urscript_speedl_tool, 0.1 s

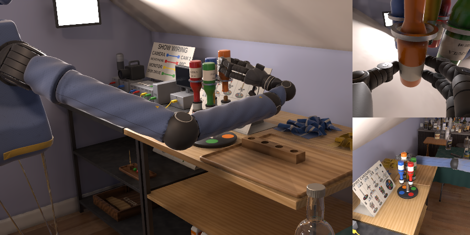R 184 336 1936, -75 -35 57, -60 -2 -80, 42, tips 0 -33 176, 15 33 178, -15 32 178. Base. Camera 663, -2 27 96, 100 6 0

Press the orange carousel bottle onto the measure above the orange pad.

speedl(in_tool([0.066, -0.001, -0.024, 0.00, -0.04, 0.00]), a=5)
rq_move(209)
set_thumb([0.000, 0.010, -0.005])
set_index([0.000, -0.010, -0.005])
set_middle([0.000, 0.000, 0.000])
set_base([0.000, 0.000, 0.00])
